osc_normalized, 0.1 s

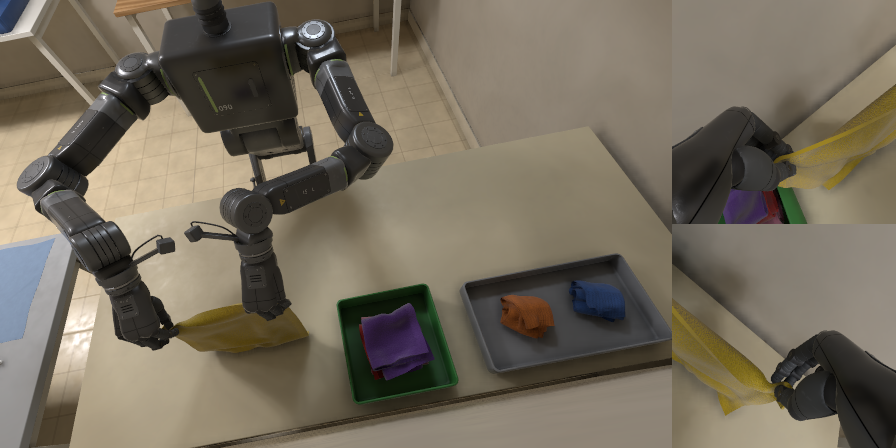R 614 -182 236, 0 0 -100, 99 13 0, 0, tips 13 44 122, 23 57 126, 4 59 127, -13 50 122, -27 52 109. L 607 33 255, 0 1 -100, -100 8 0, 0, tips 15 -42 125, 22 -53 126, 2 -49 125, -12 -47 122, -28 -49 109. Base. Camera 824 210 910, -50 -2 -87, 14 99 -10

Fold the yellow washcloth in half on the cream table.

[-0.045, -0.003, -0.015, 0.000, 0.000, 0.000, 1.00, 0.000, 0.000, 0.000, 0.000, 0.000, 0.000, 0.000, 0.000, 0.000, 0.000, 0.000, 0.000, 0.000, 0.000, 0.000, -0.047, -0.001, -0.016, 0.000, 0.000, 0.000, 1.00, 0.000, 0.000, 0.000, 0.000, 0.000, 0.000, 0.000, 0.000, 0.000, 0.000, 0.000, 0.000, 0.000, 0.000, 0.000, 0.000, 0.000, 0.000]
